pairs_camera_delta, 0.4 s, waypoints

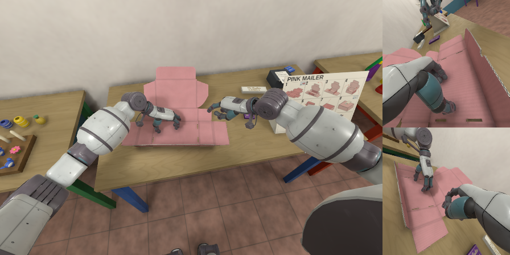R 154 -41 779, -10 47 88, -68 -67 28, 0, tips 44 96 117, 40 136 149, 7 50 80. L -129 4 898, 0 58 81, -95 25 -18, 74, tips 22 -9 153, 29 -105 154, 5 -103 154. Base. Head -9 54. Camera 1532, 0 -59 -81

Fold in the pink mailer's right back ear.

R: position x=+64 y=-33 z=+55 rotation rx=-0.2 ry=-10.3 rz=-13.3 thumb thumb_x=+0 thumb_y=+0 thumb_z=+1 index index_x=+0 index_y=+1 index_z=+0 middle middle_x=+0 middle_y=+0 middle_z=+0 | L: position x=-3 y=+12 z=+12 rotation rx=-0.4 ry=-0.3 rz=+0.3 grip=-15 thumb thumb_x=+0 thumb_y=-5 thumb_z=+0 index index_x=+1 index_y=+3 index_z=+1 middle middle_x=+0 middle_y=-1 middle_z=+0 | base forward=+0 left=+0 turn_left=+0.0
